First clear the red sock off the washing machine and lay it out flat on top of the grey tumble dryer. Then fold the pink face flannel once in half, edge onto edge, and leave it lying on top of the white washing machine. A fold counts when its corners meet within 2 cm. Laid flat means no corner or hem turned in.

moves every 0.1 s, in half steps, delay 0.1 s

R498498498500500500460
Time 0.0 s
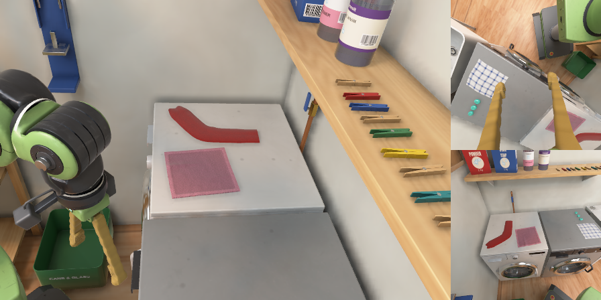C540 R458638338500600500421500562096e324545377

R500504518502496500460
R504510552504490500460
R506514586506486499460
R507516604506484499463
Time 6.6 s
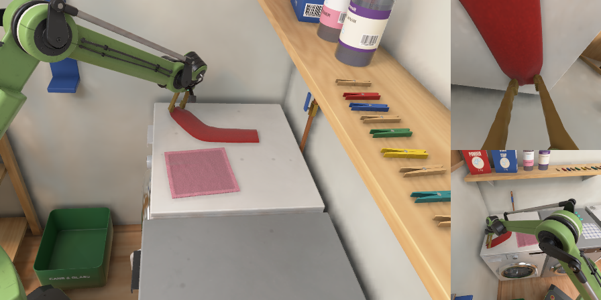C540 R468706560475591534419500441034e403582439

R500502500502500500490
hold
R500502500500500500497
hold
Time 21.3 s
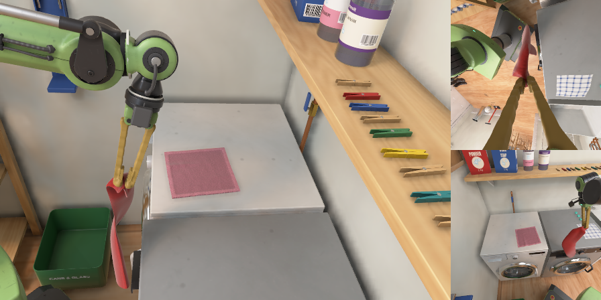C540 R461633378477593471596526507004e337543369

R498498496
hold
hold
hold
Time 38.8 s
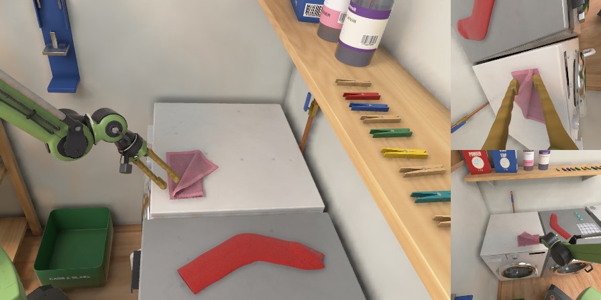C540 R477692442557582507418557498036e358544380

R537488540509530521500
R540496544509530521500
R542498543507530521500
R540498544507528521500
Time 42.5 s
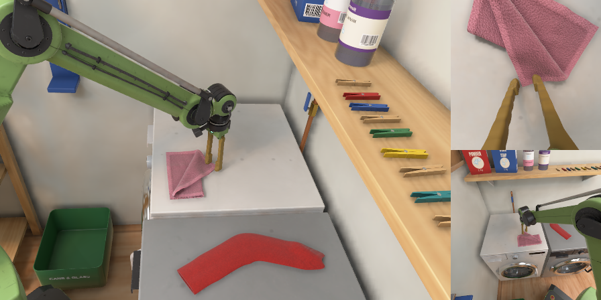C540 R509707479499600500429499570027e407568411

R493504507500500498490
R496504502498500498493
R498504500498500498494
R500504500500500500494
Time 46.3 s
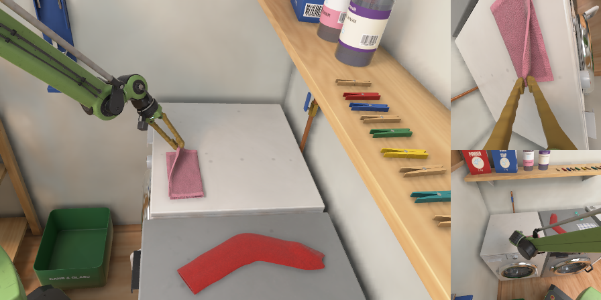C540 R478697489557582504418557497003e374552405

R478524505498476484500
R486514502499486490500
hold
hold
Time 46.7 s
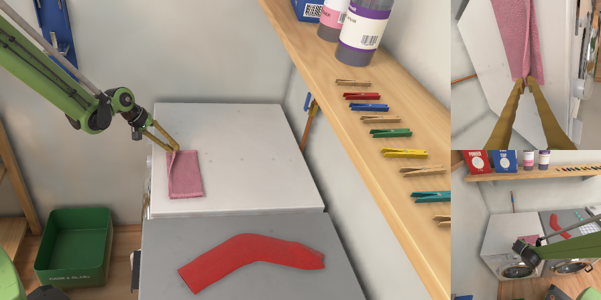C540 R475702490563577512425564486003e374553408

hold
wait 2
R498500500
hold
hold
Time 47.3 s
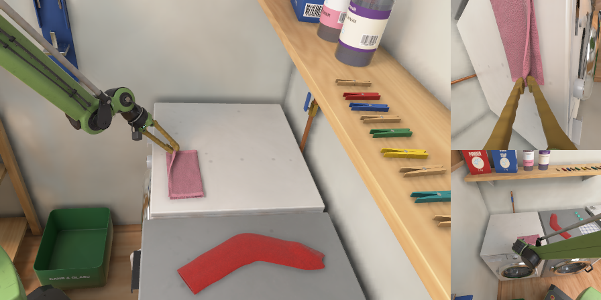C540 R475702490563577511424564486003e374553408

hold
R500498498500498500512
hold
hold
hold
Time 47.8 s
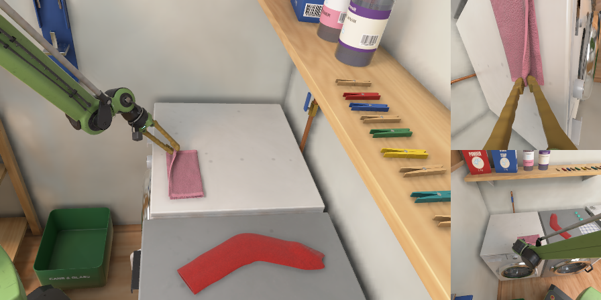C540 R475702490563577512424564485009e374553408

R498494498
R485486496500500502500
R471476493499500508509
R465462492496500521500
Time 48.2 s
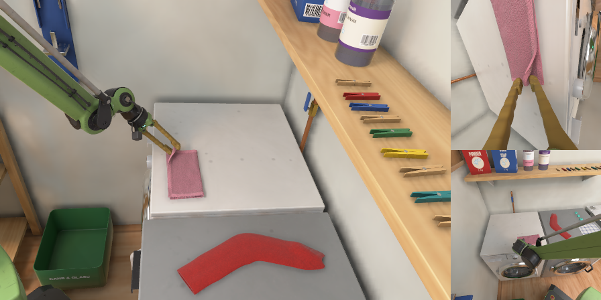C540 R474701490562577512424563485016e373552407

R469450492494500531540
R478444485494500535540
R485444478494500537540
R490444471494500537540
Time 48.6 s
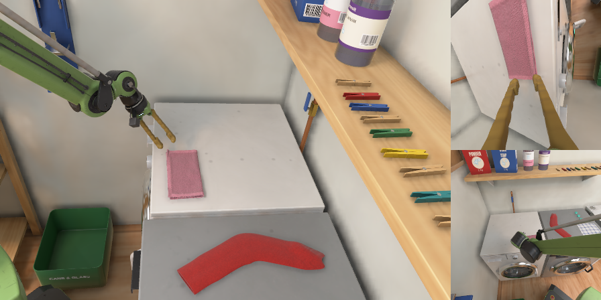C540 R468692488546588509413547483036e367548397

R492446467494500537540
R493448463494500535540
R497450462492500535533
R498452464492500535500
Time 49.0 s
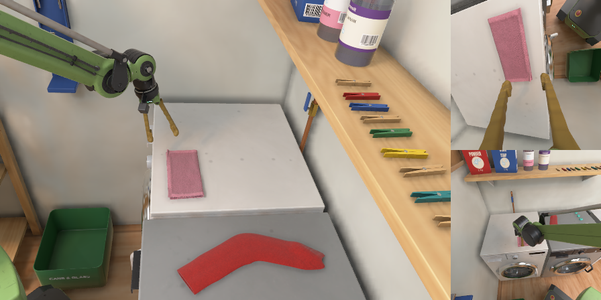C540 R466681481521598505404522482072e364546390

R498456464494500531500
R497472476496500521500
hold
hold
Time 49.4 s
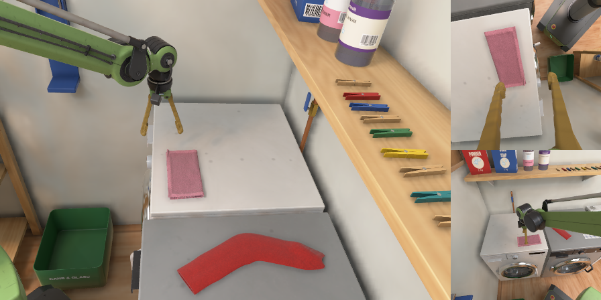C540 R466673475500600500402500481096e367547389

hold
R500496498
hold
hold
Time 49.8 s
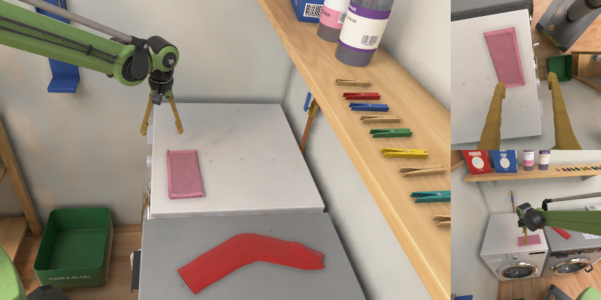C540 R466673475500600500402500481096e367547389

hold
hold
hold
hold
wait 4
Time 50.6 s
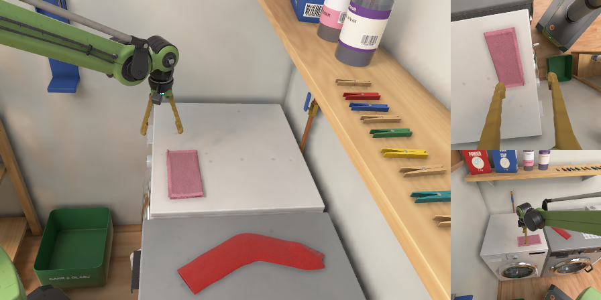C540 R466673475500600500402500481096e367547389

hold
hold
hold
hold
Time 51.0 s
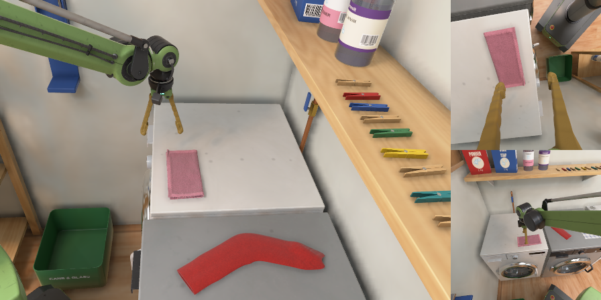C540 R466673475500600500402500481096e367547389

done
